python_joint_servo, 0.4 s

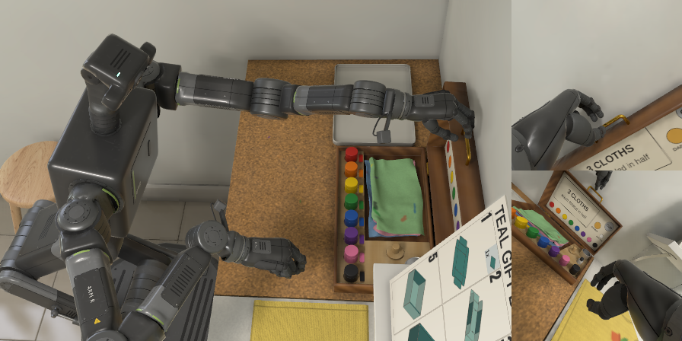R joints 101 64 -87 136 -137 67 -114, 491 -183 147, 31 4 -95, 92 24 31, 25, tips 15 27 125, 24 66 126, 6 67 125, -10 40 66, -22 39 60. L joints 95 1 -37 46 2 -57 36, 833 102 325, 61 7 -79, -78 -8 -62, 15, tips 15 -32 124, 24 -62 126, 6 -62 125, -10 -40 66, -21 -39 60. Torso joints 175. Base. Camera 679 -944 1433, -19 61 -77, 98 19 -8
right.servo_j([1.757, 1.115, -1.512, 2.365, -2.391, 1.173, -1.982])
right.gripper.move(0.025)
right.move_thumb(0.015, 0.027, 0.125)
right.move_index(0.024, 0.066, 0.126)
right.move_middle(0.006, 0.067, 0.125)
right.move_ring(-0.010, 0.040, 0.066)
right.move_little(-0.022, 0.039, 0.060)
left.servo_j([1.661, 0.012, -0.641, 0.800, 0.036, -0.997, 0.636])
left.gripper.move(0.015)
left.move_thumb(0.015, -0.032, 0.124)
left.move_index(0.024, -0.062, 0.126)
left.move_middle(0.006, -0.062, 0.125)
left.move_ring(-0.010, -0.040, 0.066)
left.move_little(-0.021, -0.039, 0.060)
torso.move(0.175)
base.move(0.000, 0.000, 0.000)

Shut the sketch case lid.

left.servo_j([1.659, 0.008, -0.642, 0.777, 0.031, -0.976, 0.640])
left.move_thumb(0.015, -0.032, 0.125)
left.move_little(-0.022, -0.039, 0.059)
